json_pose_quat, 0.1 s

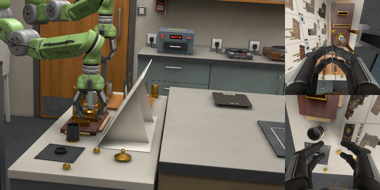R 486 -366 116, 0 0 -100, 99 13 0, 42, tips 19 -29 147, 18 29 147, -18 29 147, -18 -29 147. L 478 -77 267, 1 0 -100, -100 1 -1, 0, tips 18 5 146, 18 -7 146, -18 -6 146, -18 6 146. Base. Camera 777 -1696 543, -8 97 -25, 99 10 6
{"right": {"position": [0.486, -0.366, 0.116], "rotation": [0.000, 0.658, 0.753, 0.002], "gripper": 0.042, "thumb": [0.019, -0.029, 0.147], "index": [0.018, 0.029, 0.147], "middle": [-0.018, 0.029, 0.147], "ring": [-0.018, -0.029, 0.147]}, "left": {"position": [0.478, -0.077, 0.267], "rotation": [0.005, -0.703, 0.712, -0.002], "gripper": 0.000, "thumb": [0.018, 0.005, 0.146], "index": [0.018, -0.007, 0.146], "middle": [-0.018, -0.006, 0.146], "ring": [-0.018, 0.006, 0.146]}, "base": [0.000, 0.000, 0.000]}

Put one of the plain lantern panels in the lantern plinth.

{"right": {"rotation": [0.001, 0.658, 0.753, 0.002]}, "left": {"position": [0.478, -0.077, 0.263], "rotation": [0.005, -0.702, 0.712, -0.003], "thumb": [0.018, -0.025, 0.125], "index": [0.018, 0.034, 0.114], "middle": [-0.018, 0.034, 0.115], "ring": [-0.018, -0.031, 0.119]}}
